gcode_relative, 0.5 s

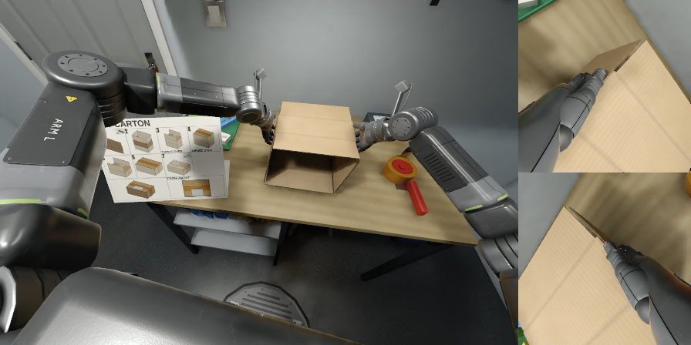R 615 -110 220, 24 89 -39, 52 -46 -72, 29, tips 56 104 75, 27 143 97, 5 154 102, -18 145 97, -40 122 85. L 608 37 219, 32 -86 -40, -48 -51 71, 29, tips 55 -104 74, 27 -143 97, 4 -154 102, -18 -145 98, -39 -123 85. Base. Head 14 52. Camera 67 17 645, 60 15 -79, 24 -97 0

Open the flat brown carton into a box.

T1 G91 G1 X0.3 Y-0.1 Z-0.2 A0.0 B0.0 C0.0 S27.6
T1 M100 (thumb) 0.8 -0.3 0.0
T1 M100 (index) -0.6 1.0 -0.3
T2 G91 G1 X-0.1 Y-0.1 Z0.0 A0.0 B0.0 C0.0 S28.0
T2 M100 (middle) -0.2 -1.0 -1.5
T2 M100 (ring) 0.0 0.3 -1.1
M100 (base) -8.8 -4.6 1.0
